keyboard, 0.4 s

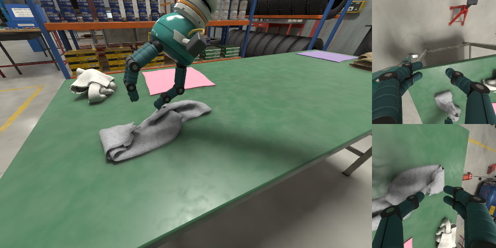R -76 129 260, -53 80 -27, -72 -60 -36, 38, tips 0 -28 145, 12 27 147, -12 27 147. L -388 45 111, 0 100 0, -17 0 98, 45, tips 0 32 145, 12 -30 146, -12 -31 146. Base. Head -11 37. Camera 1045, 0 60 80, 100 0 0

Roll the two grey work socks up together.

R> a2 r10 s2 i6 l12
